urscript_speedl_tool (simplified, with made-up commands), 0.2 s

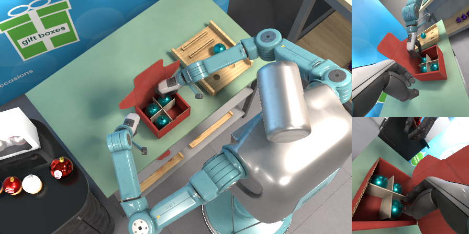R -44 1630 752, -11 99 13, -98 -9 -17, 10, tips 15 32 124, 24 55 127, 6 59 125. L -162 1539 562, -6 100 7, -21 5 -98, 18, tips 15 -31 125, 21 -63 125, 4 -64 125. Base. Camera 1736, 0 93 37, 100 0 0

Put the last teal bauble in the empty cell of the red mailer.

right: speedl(in_tool([-0.071, -0.139, -0.054, 0.02, 0.06, 0.32]), a=5)
right: rq_move(184)
right: set_thumb([0.000, 0.005, 0.004])
right: set_index([-0.006, -0.002, 0.007])
right: set_middle([0.000, 0.006, 0.000])
left: speedl(in_tool([0.000, 0.000, 0.000, 0.00, 0.00, 0.00]), a=5)
left: rq_move(207)
left: set_thumb([0.000, 0.000, 0.000])
left: set_index([0.000, 0.000, 0.000])
left: set_middle([0.000, 0.000, 0.000])
set_base([0.000, 0.000, 0.00])
